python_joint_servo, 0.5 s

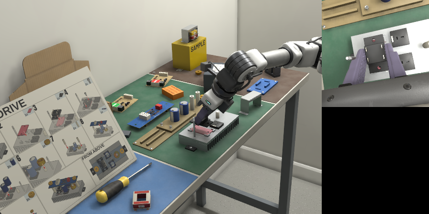R joints 36 87 -79 138 -117 93 76, 623 220 82, 52 22 -83, 40 -92 1, 31. Torso joints 615. Base. Camera -306 831 697, 79 -41 -46, -49 -87 -7
arm.servo_j([0.621, 1.521, -1.374, 2.412, -2.041, 1.615, 1.323])
arm.gripper.move(0.031)
torso.move(0.615)
base.move(0.000, 0.000, 0.000)

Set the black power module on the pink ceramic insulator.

arm.servo_j([0.628, 1.505, -1.413, 2.418, -2.079, 1.600, 1.327])
arm.gripper.move(0.026)
